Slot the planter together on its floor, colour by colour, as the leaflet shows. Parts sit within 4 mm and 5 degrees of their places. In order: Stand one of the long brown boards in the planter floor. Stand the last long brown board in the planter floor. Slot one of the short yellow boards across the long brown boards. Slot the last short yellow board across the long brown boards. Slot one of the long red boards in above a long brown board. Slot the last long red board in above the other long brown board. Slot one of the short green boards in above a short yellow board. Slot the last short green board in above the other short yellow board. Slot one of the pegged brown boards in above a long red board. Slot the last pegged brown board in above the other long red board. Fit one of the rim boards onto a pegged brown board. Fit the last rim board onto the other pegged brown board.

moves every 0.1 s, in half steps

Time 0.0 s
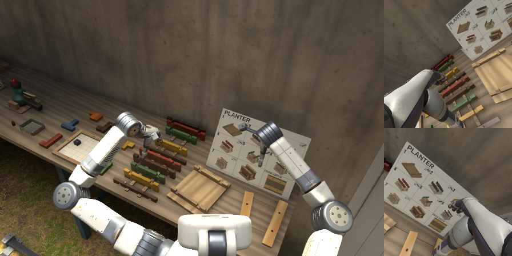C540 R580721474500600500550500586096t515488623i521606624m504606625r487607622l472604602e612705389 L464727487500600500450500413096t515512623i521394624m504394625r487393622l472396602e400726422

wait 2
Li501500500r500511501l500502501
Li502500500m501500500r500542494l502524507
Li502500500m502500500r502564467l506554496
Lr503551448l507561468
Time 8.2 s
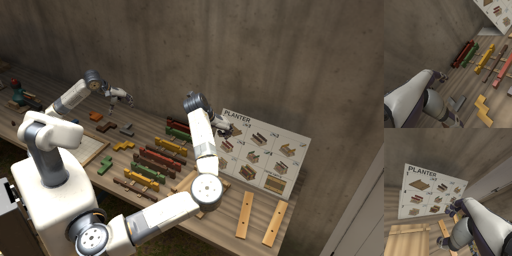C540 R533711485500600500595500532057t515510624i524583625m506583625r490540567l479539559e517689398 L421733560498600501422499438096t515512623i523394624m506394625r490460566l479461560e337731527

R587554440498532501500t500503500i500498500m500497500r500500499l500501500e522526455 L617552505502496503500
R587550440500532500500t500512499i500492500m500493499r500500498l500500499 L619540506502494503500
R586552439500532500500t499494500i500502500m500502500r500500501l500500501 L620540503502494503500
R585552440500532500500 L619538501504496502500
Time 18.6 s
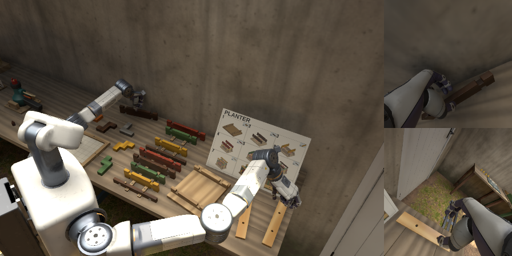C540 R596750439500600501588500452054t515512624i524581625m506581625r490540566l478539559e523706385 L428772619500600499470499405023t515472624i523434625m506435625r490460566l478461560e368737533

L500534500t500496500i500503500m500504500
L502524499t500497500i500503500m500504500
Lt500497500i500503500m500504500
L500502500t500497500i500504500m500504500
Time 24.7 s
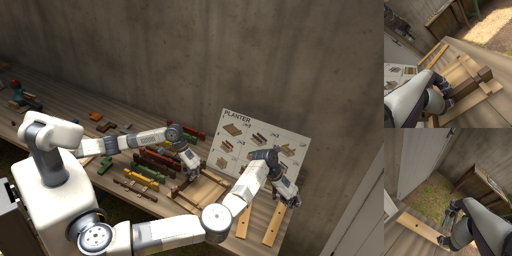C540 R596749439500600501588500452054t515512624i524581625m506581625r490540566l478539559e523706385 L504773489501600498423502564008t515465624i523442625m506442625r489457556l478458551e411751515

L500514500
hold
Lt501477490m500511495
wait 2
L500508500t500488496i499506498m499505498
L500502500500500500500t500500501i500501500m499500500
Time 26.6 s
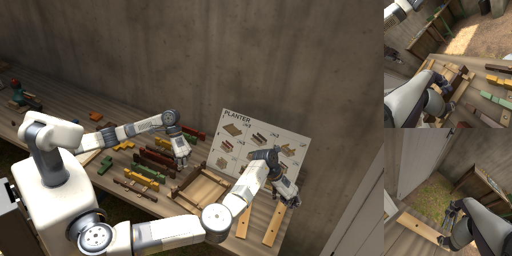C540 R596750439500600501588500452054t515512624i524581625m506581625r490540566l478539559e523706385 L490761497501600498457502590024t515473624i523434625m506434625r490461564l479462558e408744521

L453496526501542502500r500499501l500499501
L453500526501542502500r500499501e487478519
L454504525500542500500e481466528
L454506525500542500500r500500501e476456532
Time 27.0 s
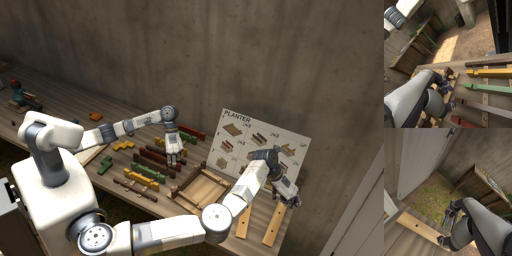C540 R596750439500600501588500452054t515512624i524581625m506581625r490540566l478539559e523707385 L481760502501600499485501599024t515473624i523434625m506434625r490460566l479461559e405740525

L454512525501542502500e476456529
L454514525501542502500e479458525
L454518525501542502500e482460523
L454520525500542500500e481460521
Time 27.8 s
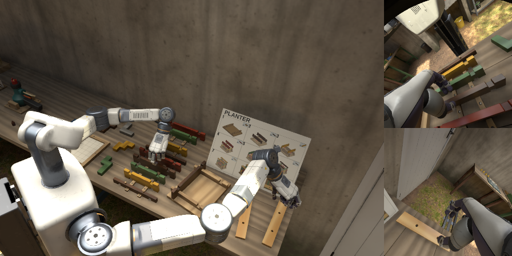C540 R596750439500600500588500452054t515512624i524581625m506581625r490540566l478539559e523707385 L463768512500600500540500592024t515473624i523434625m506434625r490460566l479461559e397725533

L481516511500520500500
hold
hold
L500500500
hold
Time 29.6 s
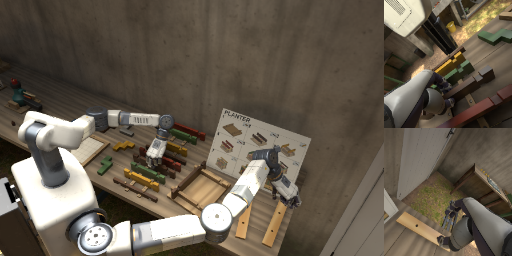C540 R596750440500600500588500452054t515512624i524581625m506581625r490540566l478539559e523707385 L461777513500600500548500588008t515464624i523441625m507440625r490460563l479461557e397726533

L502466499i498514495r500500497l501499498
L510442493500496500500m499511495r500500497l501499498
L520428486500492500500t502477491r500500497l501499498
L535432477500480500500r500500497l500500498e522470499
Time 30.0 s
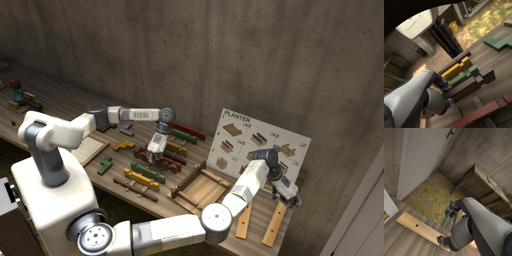C540 R596750440500600500588500452054t515512624i524581625m506581625r490540566l478539559e523706385 L463766511500600500545500589008t515464624i524441626m507440625r490460560l479460554e398723534

L548446471500468500500
L559460465500462500500r500499497l500500498
L564464462500460500500
L565466461500460500500
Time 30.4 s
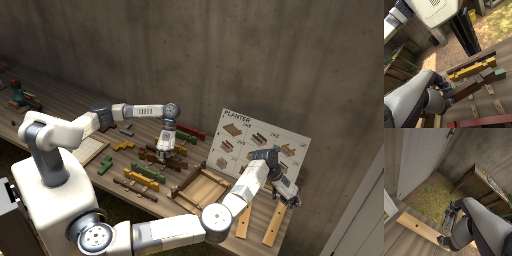C540 R596750440500600500588500452054t515512624i524581625m506581625r490540566l478539559e523706385 L475758504500600500521500598008t515464624i523441626m507440625r490459557l479460552e404719532

L564468459500460500500t503476490i498513495r499499499l500499499
L566472458499460498500
L564476459499460498500e529486489
L567482460499460498500t504476490m499512494r500498499l500499499
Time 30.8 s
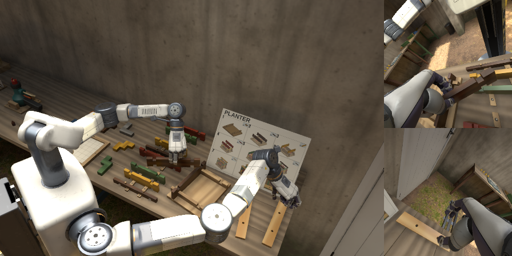C540 R596750439500600500588500452054t515512624i524581625m506581625r490540566l478539559e523706385 L487753496500600500494500600008t515464624i524441626m507440625r490459556l478459551e410718530

L567488460502460499500
R500500500 L567494460502460499500
L566498458500460500500
L564504459499460498500
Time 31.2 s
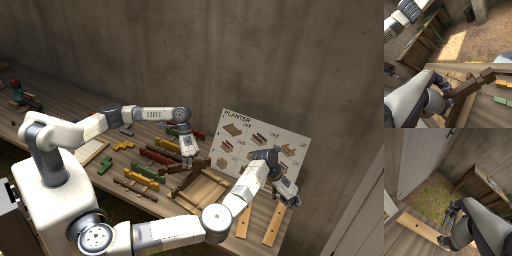C540 R596750439500600500588500452054t515512624i524581625m506581625r490540566l478539559e523707385 L500752488500600500467500594008t515464624i524441626m507441625r490457556l478458551e417716526

L567510460499460498500e530496481
L567516460500460497500
L567522457502460499500
L567524457500460500500
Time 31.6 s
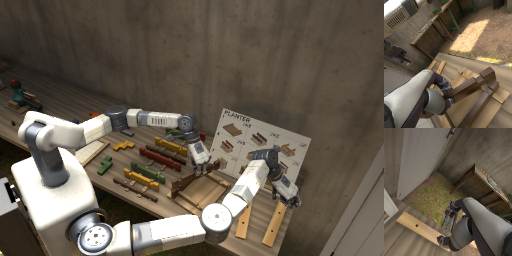C540 R596750440500600500588500452054t515512624i524581625m506581625r490540566l478539559e523707385 L513755480500600500443500582008t515464624i524441626m507441625r490457556l478458551e423716522

L567526457500460500500
L565528461502460499500
L561530461502464499500e536496467
L545532473500474497500
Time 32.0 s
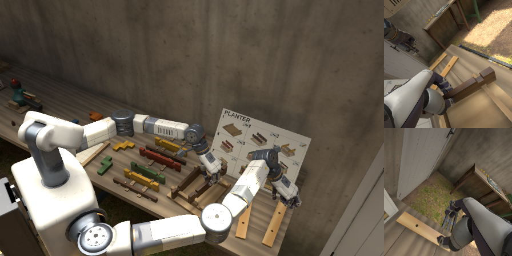C540 R596750440500600500588500452054t515512624i524581625m506581625r490540566l478539559e523707385 L526761472500600500424500565008t515464624i524441626m507441625r490457556l478458551e431716515

L526532484499486498500
L509522496500494500500
L502510499
hold
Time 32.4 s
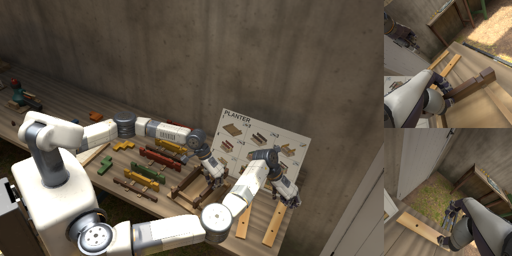C540 R596750440500600500588500452054t515512624i524581625m506581625r490540566l478539559e523707385 L528764471500600500421500562008t515464624i524441626m507441625r490457556l478458551e433717512

hold
hold
L500502503496496498500
L498504504493494497500
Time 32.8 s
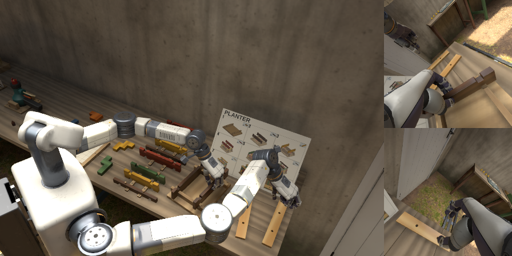C540 R596750439500600501588500452054t515512624i524581625m506581625r490540566l478539559e523707385 L528765471501600499420501560008t515464624i524441626m507441625r490457556l478458551e433718513

L496508505
L498508501
L500514500
L502520499
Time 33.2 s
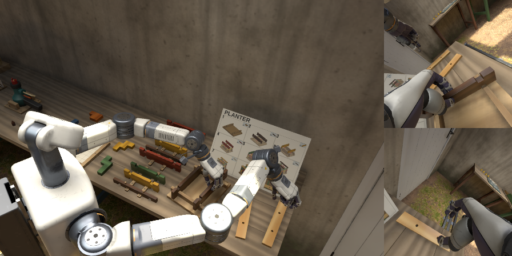C540 R596750439500600501588500452054t515512624i524581625m506581625r490540566l478539559e523707385 L528767471501600497420503559008t515464624i524441626m507441625r490457556l478458551e432720513

L500524500
L500522500
L500516500
hold
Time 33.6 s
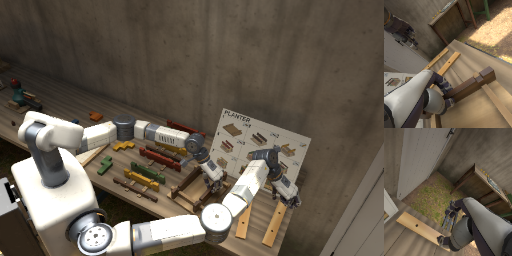C540 R596750439500600500588500452054t515512624i524581625m506581625r490540566l478539559e523707385 L528770471501600497420503560008t515464624i524441626m507441625r490457556l478458551e432722513

hold
hold
L501510502
L501520502
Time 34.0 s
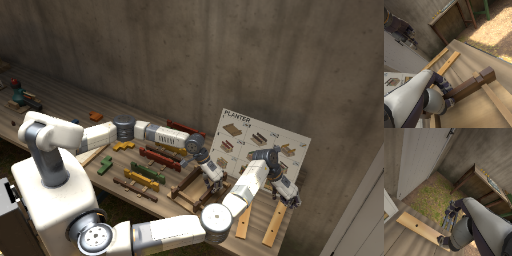C540 R596750439500600501588500452054t515512624i524581625m506581625r490540566l478539559e523707385 L528772471501600497420503560008t516464624i524441626m507441625r490457556l478458551e432722513

L501524502
L501518502
L500516503
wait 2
L501510502t502488496i499507498m499506498
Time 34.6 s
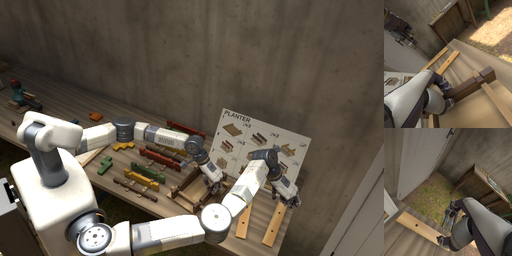C540 R595749439500600501588500452054t515512624i524581625m506581625r490540566l478539559e523707385 L528773471502600497420503560008t516464624i524442625m507441624r490457556l478458551e432724512

L503504500500500500500t499500500i500500501m500501500
L503502500t500502500i500498500m500498500
L503498500t500503500i500496500m500496500
L500482500t500507500i500490500m500491500r500501502l500501501
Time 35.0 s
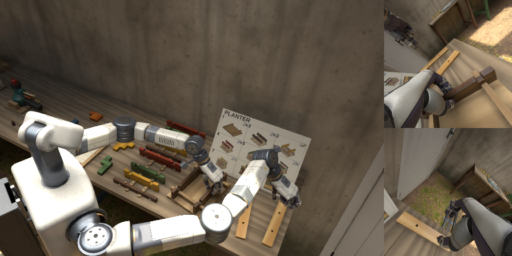C540 R596750440500600500588500452054t515512624i524581625m506581625r490540566l478539559e523707385 L528773471502600497420503560013t515468624i524440626m507439625r490457556l478458551e432724512

L496464501500502500500t500501500i500497500m500497501e500476507
L475456506500512500500t500504500i500497500m500498501r500502506l501502505
L454458511502522499500r500501504l501501503
L433466516502532499500t500502500m500499500l501502504
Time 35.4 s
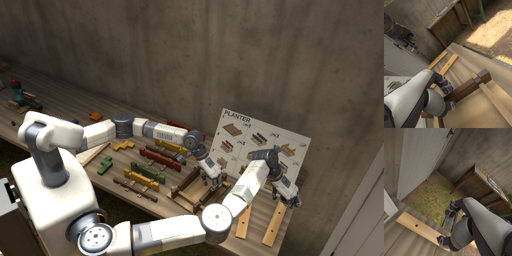C540 R596750439500600501588500452054t515512624i524581625m506581625r490540566l478539559e523707385 L524766472502600498424503565023t515472624i524434626m507435626r490459561l479460555e429720516

L425472519500538500500r500500502l501502503
L421480520501542502500
L420484518501542502500r500500502l500500502
L418488516501542502500r500500502
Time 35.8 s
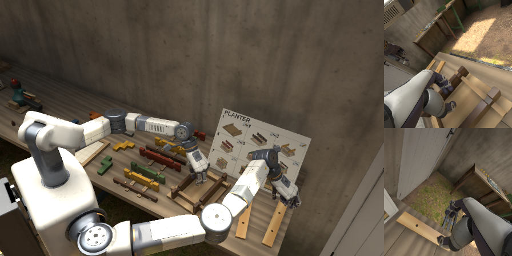C540 R596750440500600501588500452054t515512624i524581625m506581625r490540566l478539559e523707385 L511761475502600498441503581024t515473624i524434626m507434625r490459563l479462557e420720523

L420490518501542502500r500500502l500500501e460498526
L420494518501542502500r500500502l500500501e459498525
L420498518501542502500e457500523
L420502518498542501500r500501501l500499501e458506520
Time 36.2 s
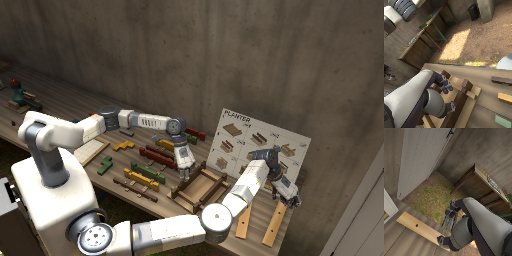C540 R596750440500600501588500452054t515512624i524581625m506581625r490540566l478539559e523707385 L493760480501600499469501595024t515473624i524434626m507434625r490459565l479462559e412720528

L420504518500542503500
L420508518501542502500
L421512517501542502500
L421516517501540502500
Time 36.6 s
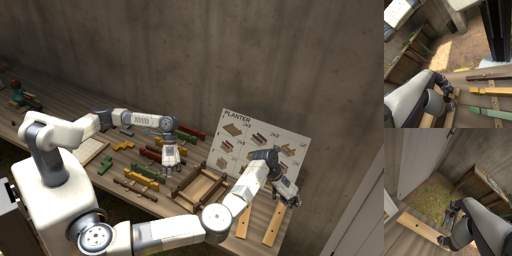C540 R596750439500600501588500452054t515512624i524581625m506581625r490540566l478539559e523706385 L478761483501600499497501600024t515473624i524434626m507434625r490460566l478461559e404722532

L421518517501540502500
L422520518501540502500
L422524518501542502500
L422528518501542502500e457504511
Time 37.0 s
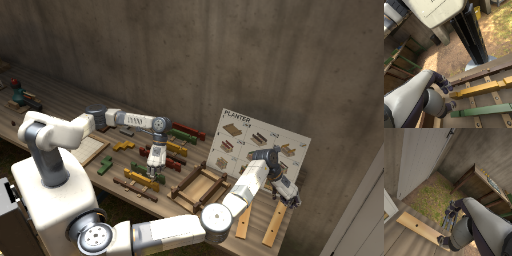C540 R596750439500600501588500452054t515512624i524581625m506581625r490540566l478539559e523706385 L462765487500600500524500597024t515473624i524434626m507434625r490460566l479461559e396724534

L424530517501540502500e458502510
L437526515501532502500e466502507
L451520510500524500500
L475512506500514500500
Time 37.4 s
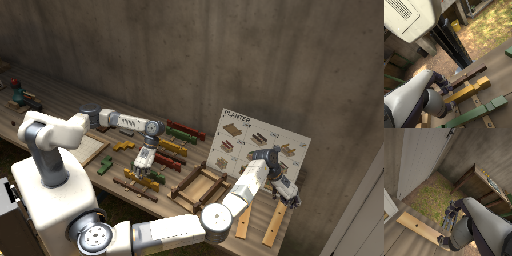C540 R596750439500600501588500452054t515512624i524581625m506581625r490540566l478539559e523706385 L449770490500600500545500589024t515473624i524434626m507434625r490460566l479461559e388724536

L491504501
hold
hold
L500514500
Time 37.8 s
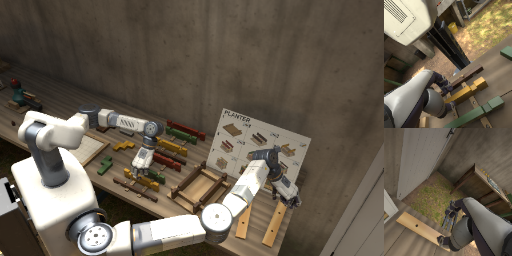C540 R596750439500600500588500452054t515512624i524581625m506581625r490540566l478539559e523706385 L448770490500600500548500588024t515473624i524434626m507434625r490460566l479461559e388725536

L500528500t500495500i499507500m500505500
L500538500
L500534500t500495500i500507499m500506500
L500524500t500496500i500507499m500506500
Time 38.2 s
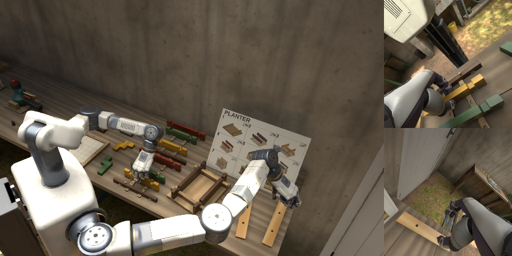C540 R596750440500600500588500452054t515512624i524581625m506581625r490540566l478539559e523706385 L448776490500600500548500588014t515468624i524440626m507439626r490460566l479461559e388727535

L500510500t500496500m500506500
Lt500501500i500501500m500506500
Lt500493498i499503499m499502499
Lt501482494i498507497m499505496r500499498l500500498
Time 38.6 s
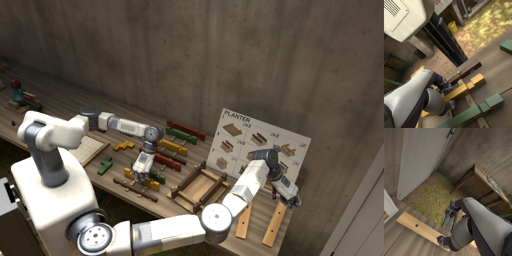C540 R596750439500600501588500452054t515512624i524581625m506581625r490540566l478539559e523706385 L448777490500600500548500588011t515469625i524443626m507443626r490460566l479461559e388728535

Lt503473490i498511496m499509494r500500497l501500497
Lt503474490i498512495m499511494r500500497
L500490500i497514495m499512494r500500497l501499497
L500474500r500500497
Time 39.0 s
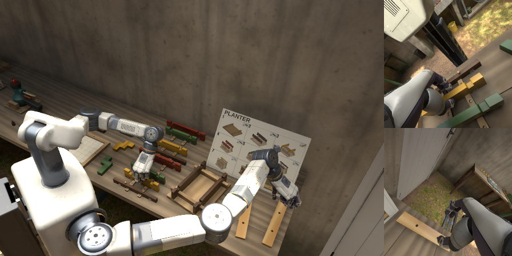C540 R596750439500600500588500452054t515512624i524581625m506581625r490540566l478539559e523706385 L448777490500600500548500588008t515466624i524443626m506442625r490460562l479461556e388728535

L506452498500498500500r500500497l500500498
L513438494500492500500i498514494r500500497l500500498
L520440490500482500500e511472505
L519458489500470500500r500499497l500499498
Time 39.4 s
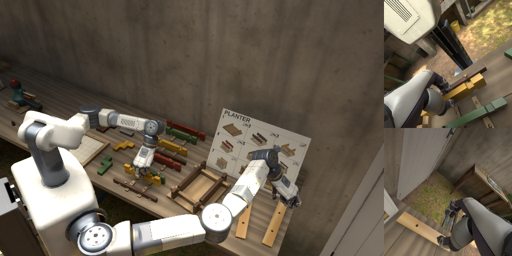C540 R596750439500600500588500452054t515512624i524581625m506581625r490540566l478539559e523706385 L450767489500600500543500590008t515466624i523443626m506442625r490460559l479460553e389724536

L519474492500462500500
L519482492500458500500
L522486489500456500500r499499499l500499499
L523488488500456500500
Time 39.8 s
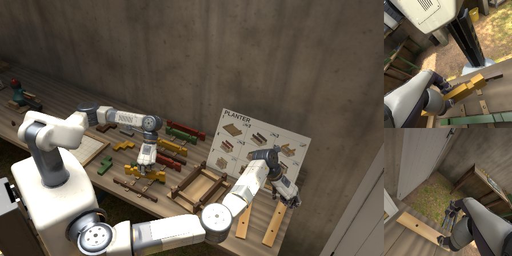C540 R596750440500600500588500452054t515512624i524581625m506581625r490540566l478539559e523706385 L454763488500600500521500598008t515466624i524443626m506442625r490459557l479459552e387722537

L525488487500458500500
L527488486500458500500r500499499
L527488486500458500500e492492503
L526488489499458498500e492488503
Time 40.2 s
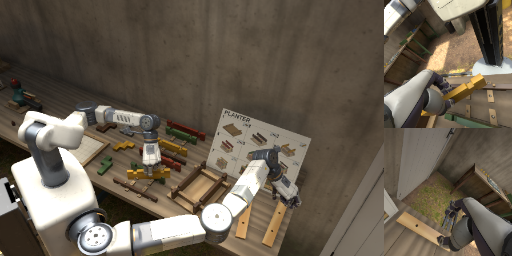C540 R596750439500600500588500452054t515512624i524581625m506581625r490540566l478539559e523706385 L459760484499600501488499599008t515466624i524443626m506442625r490458556l478458551e385721537

L526490489499458498500e492488503
L525490487500456500500
L525490487500458500500
L527488486502458499500
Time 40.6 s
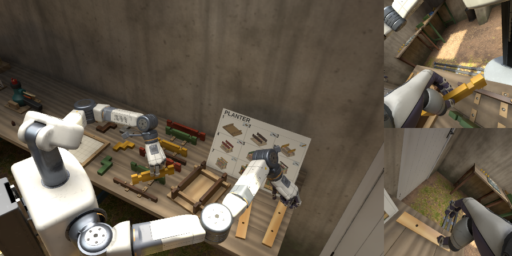C540 R596750440500600500588500452054t515512624i524581625m506581625r490540566l478539559e523706385 L464758482499600500460499592008t515466624i524443626m506442625r490458556l478458551e384719537

L528490487500458497500
L527490486499458498500
L525492487500456500500
L527492486500456500500
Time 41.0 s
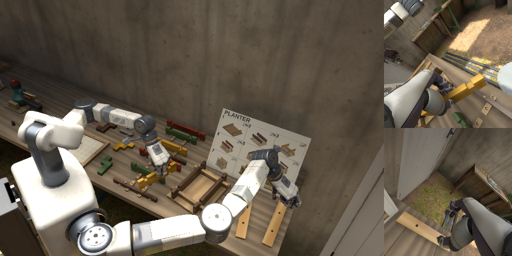C540 R596750439500600500588500452054t515512624i524581625m506581625r490540566l478539559e523706385 L470757480500600501435499576008t515466624i524443625m506442625r490458556l478458551e385718538

L527492486500458500500
L527492486500458500500
L527494486500458500500
L527494486499456498500e527486496
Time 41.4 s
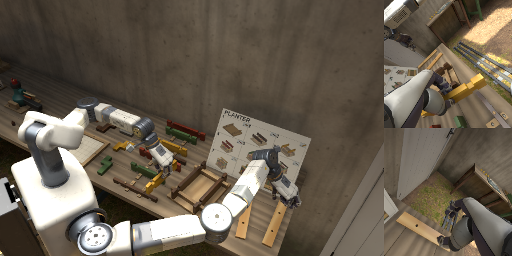C540 R596750439500600500588500452054t515512624i524581625m506581625r490540566l478539559e523706385 L474755477499600501419499558008t515466624i524443625m506442625r490458556l478458551e389717537

L528494487500456500500
L527494486500458500500
L527496486500458500500
L527498486500458500500
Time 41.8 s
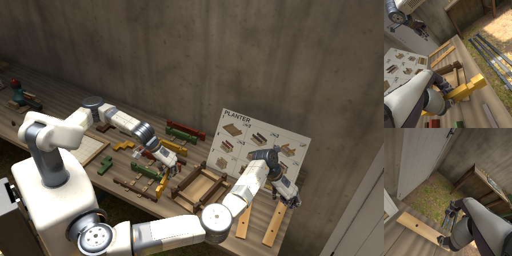C540 R596750439500600500588500452054t515512624i524581625m506581625r490540566l478539559e523707385 L480754474499600500404499529008t515466624i524443625m506442625r490458556l478458551e395715536

L528498487500456500500
L528498487500456500500
L527498486502456499500
L528498485502458499500
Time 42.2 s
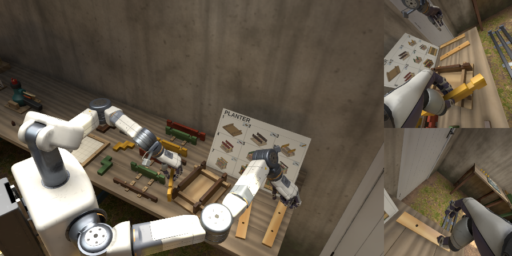C540 R596750440500600500588500452054t515512624i524581625m506581625r490540566l478539559e523707385 L486754472499600500400499500008t515466624i524443625m506442625r490458556l478458551e405715532

L528500485500458500500
L530500486500458500500
L528502487500456500500
L527500486500458500500
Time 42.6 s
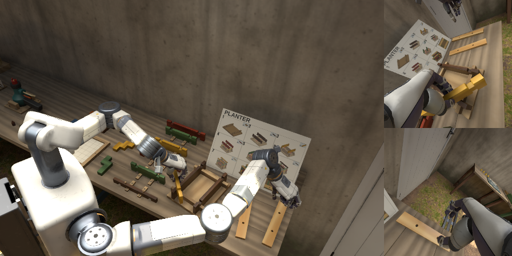C540 R596750440500600500588500452054t515512624i524581625m506581625r490540566l478539559e523707385 L491754469500600500404500471008t515466624i524443625m506442625r490458556l478458551e416716527

L528500485500458500500
L528500485500458500500e557492459
L528500485500456500500
L527500486500458500500
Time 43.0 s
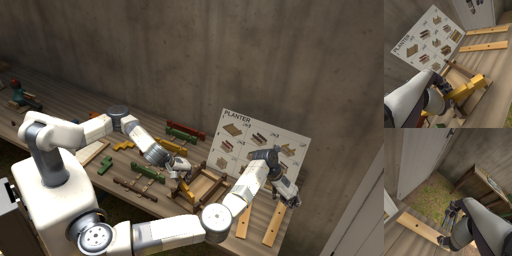C540 R596750440500600500588500452054t515512624i524581625m506581625r490540566l478539559e523706385 L497754466500600500416500445008t515466624i524443625m506442625r490458556l478458551e426715519

L527504486500458500500e549488458
L525506487501458502500e547466459
L522510489503464500500e539458465
L517518493502476499500e526476474
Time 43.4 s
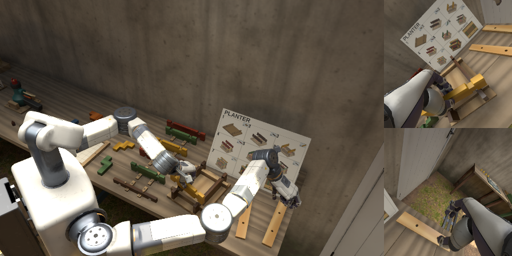C540 R596750440500600500588500452054t515512624i524581625m506581625r490540566l478539559e523707385 L501755464499600500433499426008t515466624i524443625m506442625r490458556l478458551e435710511

L511520495500488500500e514490485
Le505502494
L500504500500498500500
hold
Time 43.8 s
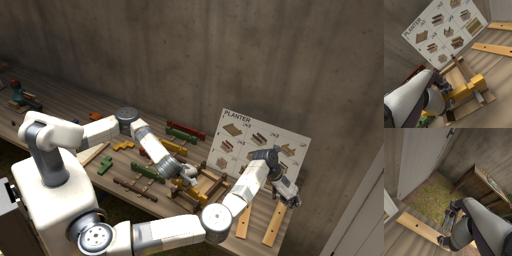C540 R596750440500600500588500452054t515512624i524581625m506581625r490540566l478539559e523706385 L503758463499600500439500421008t515466624i524443625m506442625r490458556l478458551e437709509

hold
L500502503500498500500
L499506506498496501500
L498512504
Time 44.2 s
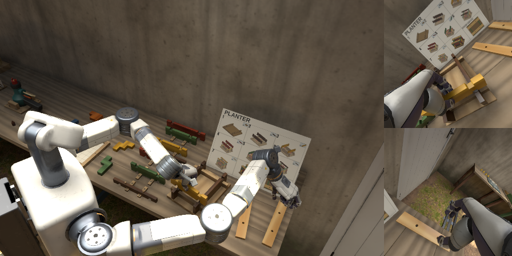C540 R596750439500600501588500452054t515512624i524581625m506581625r490540566l478539559e523706385 L503759463499600500440500420008t515466624i524443625m506442625r490458556l478458551e437710509

L498518501
L498522501
L500522500
L500514500
